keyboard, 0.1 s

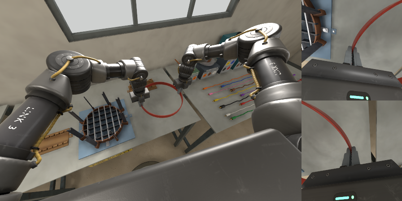R 207 572 507, 0 100 0, 93 0 37, 3. L -65 572 399, 0 100 0, 93 0 37, 3. Base. Head -15 53. Camera 694, 0 80 60, 100 0 0

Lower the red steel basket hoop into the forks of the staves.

R> a2 r20 s1 x3 L> a2 r20 s1 x3
